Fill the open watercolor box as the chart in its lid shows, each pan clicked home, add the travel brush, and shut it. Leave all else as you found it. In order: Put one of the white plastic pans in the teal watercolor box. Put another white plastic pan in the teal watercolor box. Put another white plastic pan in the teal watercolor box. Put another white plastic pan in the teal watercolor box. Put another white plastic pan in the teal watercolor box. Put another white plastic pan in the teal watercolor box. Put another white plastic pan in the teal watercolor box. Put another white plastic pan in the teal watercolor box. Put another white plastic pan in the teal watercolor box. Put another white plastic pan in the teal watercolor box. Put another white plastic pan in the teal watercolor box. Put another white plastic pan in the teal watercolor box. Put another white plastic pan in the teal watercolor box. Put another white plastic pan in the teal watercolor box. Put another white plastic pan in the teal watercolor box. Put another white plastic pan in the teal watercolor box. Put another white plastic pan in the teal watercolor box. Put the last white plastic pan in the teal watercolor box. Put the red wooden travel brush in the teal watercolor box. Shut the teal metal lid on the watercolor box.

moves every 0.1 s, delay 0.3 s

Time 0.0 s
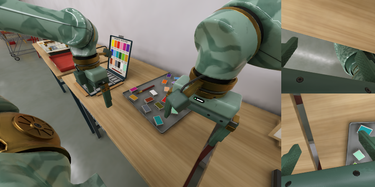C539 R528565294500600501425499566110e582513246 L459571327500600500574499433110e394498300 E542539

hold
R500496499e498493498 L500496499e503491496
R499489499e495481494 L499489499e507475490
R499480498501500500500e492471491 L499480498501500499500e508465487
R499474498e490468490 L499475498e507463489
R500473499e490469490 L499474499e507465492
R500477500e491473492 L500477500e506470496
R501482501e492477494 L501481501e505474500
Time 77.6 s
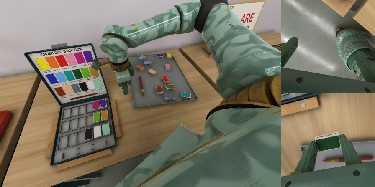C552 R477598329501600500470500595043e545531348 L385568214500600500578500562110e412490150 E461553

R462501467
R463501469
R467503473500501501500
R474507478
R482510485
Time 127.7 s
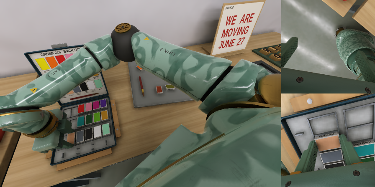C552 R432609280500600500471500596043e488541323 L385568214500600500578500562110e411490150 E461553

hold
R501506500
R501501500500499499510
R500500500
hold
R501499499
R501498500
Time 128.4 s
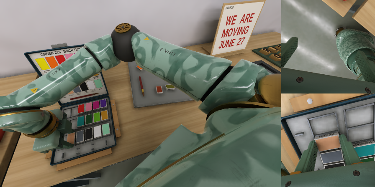C552 R432609280499600500471500596048e488541323 L385568214500600500578500562110e412490150 E461553

R501490500
R503481502500501500500
R511475510500505500500
R520475519500510500500
R524484523500515500500
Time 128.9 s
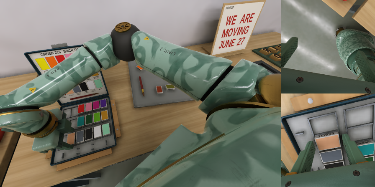C552 R432607280500600500471500596053e488540323 L385568214500600500578500562110e412490150 E461553

R523494522500518500500
R521499519500519499500
R518500516500519499500
R516500515500519500500
R516500514500519500500
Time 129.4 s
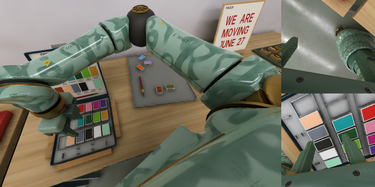C552 R442598289499600500492500600053e499534332 L385568214500600500578500562110e412490150 E461553

R516500514500519499500
R515500514500518499500
R515500514500518500500
R515500514501519500500
R515499514501519499500
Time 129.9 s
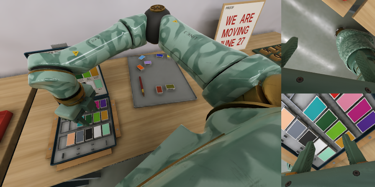C552 R451598298500600500528500596053e510536339 L385568214500600500578500562110e412490150 E461553

R515499514500518499500
R514500515500518500500
R514500515500519500500
R513500515500519500500
R513500516500519500500
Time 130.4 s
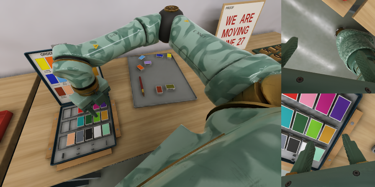C552 R459598306500600500560500580053e520537344 L385568214500600500578500562110e412490150 E461553

R513500516500518499500
R512500516501518499500
R511500517501519500500
R512499517500519500500
R512499517500518500500
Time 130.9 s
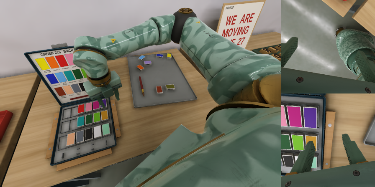C552 R467598315500600500585500553053e531539347 L385568214500600500578500562110e412490150 E461553

R510500517500518500500
R510500518500519500500
R510500518501519500500
R509500518501519499500
R509500519500519499500
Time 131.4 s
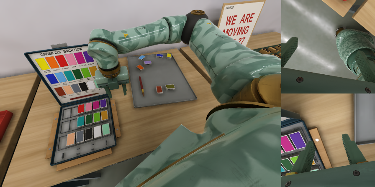C552 R473598324500600500598500519053e541541348 L385568214500600500578500562110e412490150 E461553

R508499519500518500500
R508499519500518500500
R508500518500518500500
R507500519501519500500
R507500519501519500500
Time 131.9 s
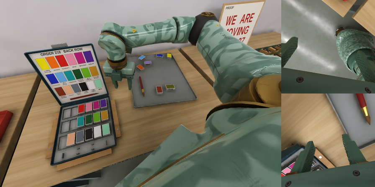C552 R478598335500600500598500483053e548542348 L385568214500600500578500562110e412490150 E461553

R506500519500518500500
R506499519500518500500
R506499520501519500500
R505500520501519500500
R505500519500518500500
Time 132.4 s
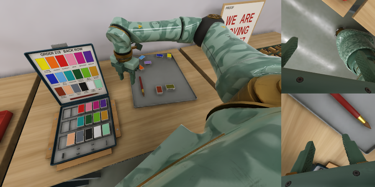C552 R482598345500600500586500449053e554544348 L385568214500600500578500562110e412490150 E461553

R506500519500518500500
R506500520500519499500
R506499520500519499500
R505499519501519500500
R506500519501519500500
